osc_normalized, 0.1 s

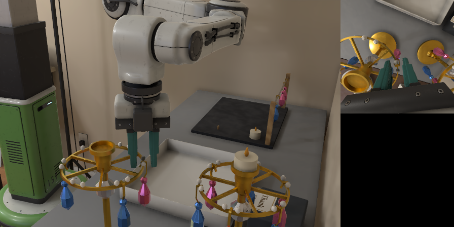R 562 -490 1036, 0 0 -100, 93 36 0, 26. Base. Camera 759 -1019 1367, -24 89 -39, 96 27 1

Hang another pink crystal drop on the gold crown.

[0.002, -0.001, 0.054, 0.000, 0.000, 0.000, 0.44, 0.000, 0.000, 0.000]
